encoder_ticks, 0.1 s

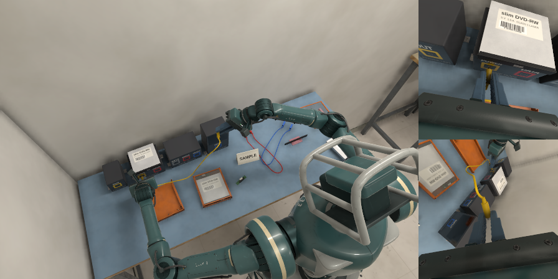R joints 82 8 -66 83 -105 61 -86, 532 149 282, 31 70 -64, 25 59 77, 11. L joints 27 66 -30 79 -113 41 3, 571 519 53, 70 0 -71, 1 -100 1, 11. Torso joints 416. Base. Camera -62 410 1196, 52 -19 -83, -39 -92 -4
2984,2142,1298,2990,854,2747,1075,11,2360,2800,1708,2950,767,2520,2085,11,416,0,0,2048

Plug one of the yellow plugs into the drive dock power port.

2984,2141,1298,2986,856,2747,1071,0,2375,2785,1705,2932,763,2520,2075,0,416,0,0,2048
